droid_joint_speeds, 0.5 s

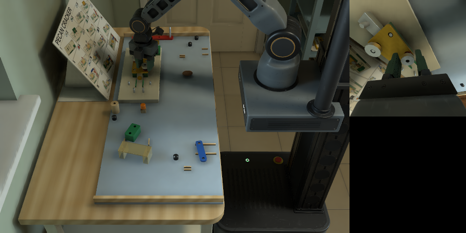R joints 12 39 96 0 45 102, 538 -98 82, 0 0 -100, -92 39 0, 35. Torso joints 518. Base. Camera 375 1151 1025, 3 -71 -70, -100 -2 -2

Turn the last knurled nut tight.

[0.00, 0.00, 0.00, 0.01, 0.00, -1.99, 0.62, 0.000, 0.000, 0.000, 0.000]
